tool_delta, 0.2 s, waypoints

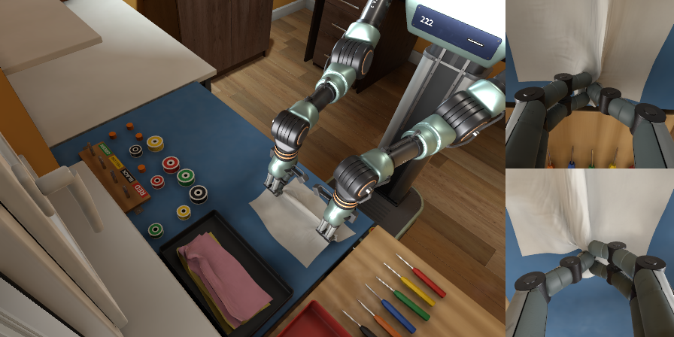R 119 785 578, 0 100 0, -74 0 -68, 0, tips 0 -4 142, 12 7 145, -12 6 144. L 248 786 441, 0 100 0, 73 0 68, 0, tips 0 6 143, 12 -6 144, -12 -7 144. Base. Camera 837, 4 77 63, 100 -5 0

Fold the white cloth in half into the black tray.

R499500491500500500501t500522486i500481490m500482491 L499499487500500500500t500476484i500518491m500518490 B500500500
